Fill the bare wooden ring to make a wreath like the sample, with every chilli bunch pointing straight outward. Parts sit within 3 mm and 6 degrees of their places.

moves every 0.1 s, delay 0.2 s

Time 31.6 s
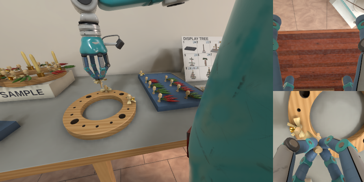C529 R458528327499600500443500418008t500489623i510500623m500511623r488500623e525461351 L400474192500600501561499579126t500573623i573500623m500427623r427500623e408435122 E447529

R472509476500473501500
R478511482501479501500
R487512488500486500500
R494510493500493500500
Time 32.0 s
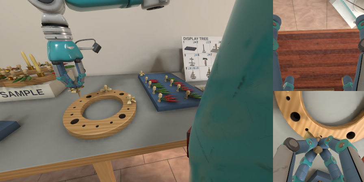C529 R446532318499600500478500402008t500489623i510500623m500511623r488500623e510466345 L400475192500600501561499579126t500573623i573500623m500427623r427500623e408435122 E447529

R498506498
hold
hold
hold
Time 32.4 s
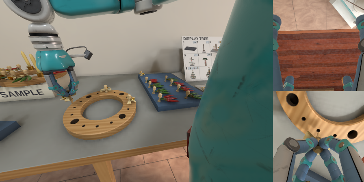C529 R443536316500600501488501401008t500489623i510500623m500511623r488500623e508468344 L400474192500600501561499579126t500573623i573500623m500427623r427500623e408435122 E447529

R501502499
R501506499
R500508499
R500507500
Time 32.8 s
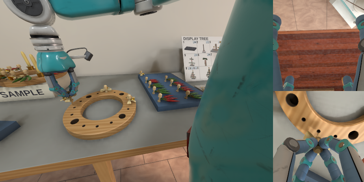C529 R443537315500600501488501401008t500489623i510500623m500511623r488500623e508469344 L400474192500600501561499579126t500573623i573500623m500427623r427500623e408435122 E447529

R501508500
R501509500
R501508499
R500506499
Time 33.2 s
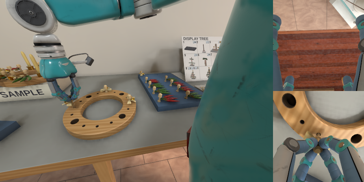C529 R443542315500600501488501401008t500489623i510500623m500511623r488500623e507471344 L400474192500600501561499579126t500573623i573500623m500427623r427500623e408435122 E447529

hold
hold
R501498500499500500500
hold
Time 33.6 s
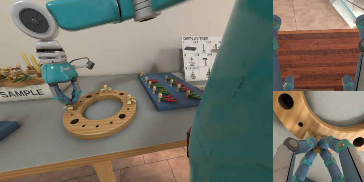C529 R443543315500600501488501401008t500489623i510500623m500511623r488500623e507472344 L400474192500600501561499579126t500573623i573500623m500427623r427500623e408435122 E447529

R501499500500500500500
Rt500508495i488500493m501489494r511500494
Rt500503498i496500498m500496498r504500498
Rt500499500i501500500m500501500r499500500
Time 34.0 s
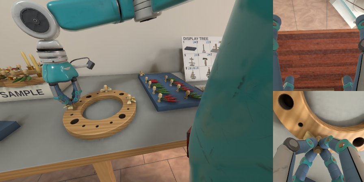C529 R443543316500600500488500401009t500489623i510500623m500511623r488500623e507472344 L400474192500600501561499579126t500573623i573500623m500427623r427500623e408435122 E447529

Rt500498500i502500500m500502500r498500500
Rt500497500i503500500m500503500r497500500
Rt500496500i504500500m500504500r496500500
Rt500489500i513500500m500512500r489500500
Rt500488500i513500500m500512500r489500500
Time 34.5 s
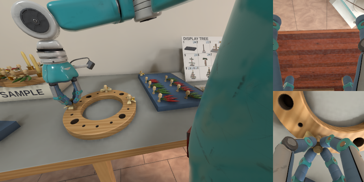C529 R443543315500600500488500401014t500486623i513500623m500514623r485500623e507472344 L400474192500600501561499579126t500573623i573500623m500427623r427500623e408435122 E447529

Rm500510500
hold
hold
hold
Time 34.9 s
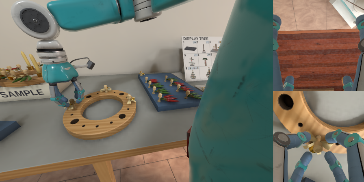C529 R443543315500600500488500401039t500474623i525500623m500526623r474500623e507472344 L400474192500600501561499579126t500573623i573500623m500427623r427500623e408435122 E447529

hold
R500498500
R500494500
R500480499
R502466501500502500500
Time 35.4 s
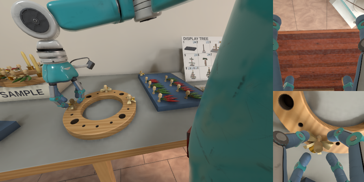C529 R443542315500600500488500401040t500473623i526500623m500527623r474500623e507472344 L400474192500600501561499579126t500573623i573500623m500427623r427500623e408435122 E447529

R509464511500512500500e513477507
R517472523500523500500
R524482532500532499500
R528490536500537499500
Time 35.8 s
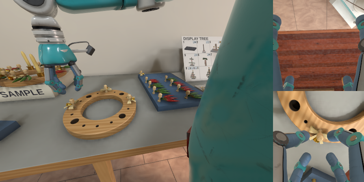C529 R446529321500600500470500404040t500473623i526500623m500527623r474500623e513463347 L400474192500600501561499579126t500573623i573500623m500427623r427500623e408435122 E447529

R529495537500539500500
R529497538501540500500
R529499538500540499500e534495508
R529500538500540499500e533495506
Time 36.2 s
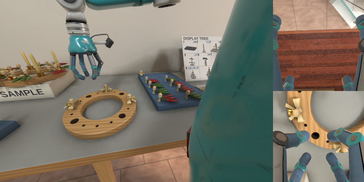C529 R460527339500600500418500442040t500473623i526500623m500527623r474500623e528461352 L400474192500600501561499579126t500573623i573500623m500427623r427500623e408435122 E447529

R528500538501539500500e531495504
R529501537501539500500e530498503
R528500538500540500500e527496501
R528500538500540500500
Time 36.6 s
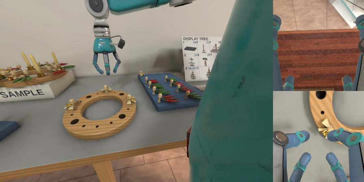C529 R471528353500600500400500491040t500473623i526500623m500527623r474500623e542460354 L400475192500600501561499579126t500573623i573500623m500427623r427500623e408435122 E447529

R529500538500539500500
R529499538501539500500
R529500538501539499500
R528500538500540499500
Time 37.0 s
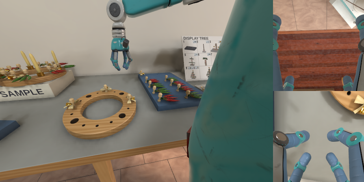C529 R484528370500600500413500549040t500473623i526500623m500527623r474500623e553458353 L400474192500600501561499579126t500573623i573500623m500427623r427500623e408435122 E447529

R528501538500540500500
R529503537501539500500
R528504536501538500500e506501500
R526506534500535500500e502501500
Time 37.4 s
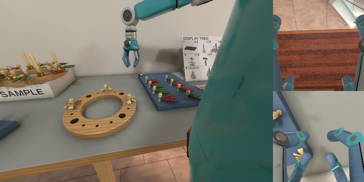C529 R498529388500600500463500593040t500473623i526500623m500527623r474500623e558459353 L400474192500600501561499579126t500573623i573500623m500427623r427500623e408435122 E447529

R522508529501530500500
R517511523501524500500
R511512515500515500500
R506511507500508500500
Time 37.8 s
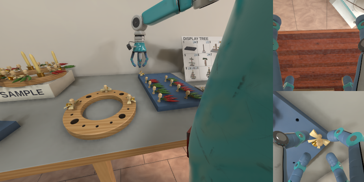C529 R507534400500600500504500600040t500473623i526500623m500527623r474500623e559461353 L400474192500600501561499579126t500573623i573500623m500427623r427500623e408435122 E447529

R503506502
hold
hold
R500503499t500504500i495500500m500496500r504500500
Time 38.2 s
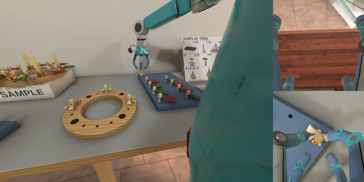C529 R508537401500600500509500600040t500473623i526500623m500527623r474500623e558463353 L400474192500600501561499579126t500573623i573500623m500427623r427500623e408435122 E447529

R500507499t500505500m500495500r505500500
R500511499i495500500m500495500
R500512500t500505500i494500500m500495500r505500500
R500510500t500505500i494500500m500495500r505500500
R500506499t500505500i494500500m500495500r505500500
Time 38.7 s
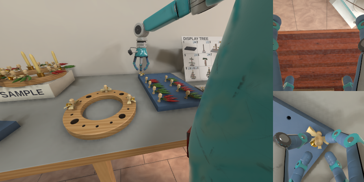C529 R508541401500600500508500600030t500479623i521500623m500522623r479500623e557465354 L400474192500600501561499579126t500573623i573500623m500427623r427500623e408435122 E447529

R501502499t500505500i494500500m500495500r505500500
Rt500505500i494500500m500495500r505500500
Rt500505500i494500500m500494500r505500500
Rt500505500i494500499m500494500r505500500
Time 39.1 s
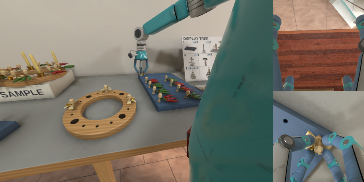C529 R508543401500600500508500600019t500484623i515500624m500517623r483500623e557466354 L400474192500600501561499579126t500573623i573500623m500427623r427500623e408435122 E447529

Rt500505500i494500499m500494500r505500500
Rt500502500i498500499m500498499r502500499
Rt500504497i491500495m500491495r509500495
Rt500509494i484500491m500484491r515500491
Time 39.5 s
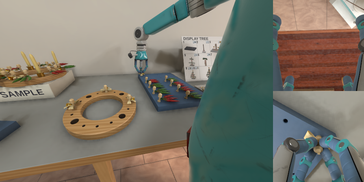C529 R508543401500600500508500600011t500489624i511500624m500513625r487500624e557466354 L400474192500600501561499579126t500573623i573500623m500427623r427500623e408435122 E447529

R500496500t500512492i480500488m500481488r519500489
R500477500i481500488
R500458498500498500500t500511494
R497459488500487500500m500482489
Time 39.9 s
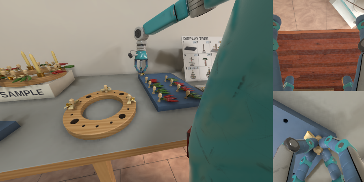C529 R508542401500600500508500600008t500490622i510500623m500511623r488500623e558465354 L400474192500600501561499579126t500573623i573500623m500427623r427500623e408435122 E447529

R493471478500474500500i482500489
R491483472500464500500
R490490468500459500500e508490497
R489494465499458500500
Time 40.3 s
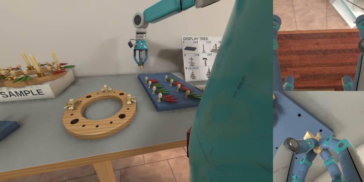C529 R505527395500600500482500598008t500490622i510500623m500511623r488500623e563459352 L400474192500600501561499579126t500573623i573500623m500427623r427500623e408435122 E447529

R489496465499457500500
R489498466499457500500
R490499466499457500500
R489499465500457501500
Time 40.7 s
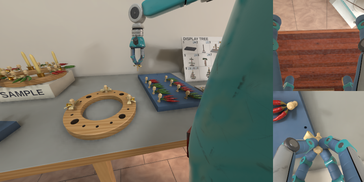C529 R500525380500600500426500567008t500490622i510500623m500511623r488500623e565457351 L400475192500600501561499579126t500573623i573500623m500427623r427500623e408435122 E447529

R489499465500458501500e498498500
R489499466499458500500e496496500
R489500466499457500500
R489500465499457500500
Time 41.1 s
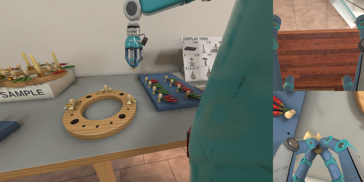C529 R495525366500600501400500509008t500490622i510500623m500511623r488500623e564456351 L400475192500600501561499579126t500573623i573500623m500427623r427500623e408435122 E447529

R489500465499457500500
R490500466500457501500
R489500466500457501500
R489500466499457500500
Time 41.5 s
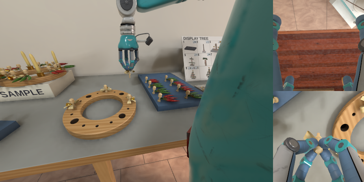C529 R490526349500600500420500440008t500490622i510500623m500511623r488500623e560456352 L400474192500600501561499579126t500573623i573500623m500427623r427500623e408435122 E447529

R489500466499457500500e480500502
R490500466500458500500
R490499465500458501500
R489500465499457501500
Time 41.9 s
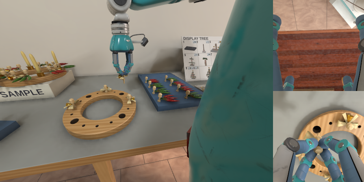C529 R484526334500600500473500404008t500490622i510500623m500511623r488500623e552457353 L400474192500600501561499579126t500573623i573500623m500427623r427500623e408435122 E447529

R489500466500457500500
R489500466500457500500
R489500466499457500500
R490502466500457501500e469504496
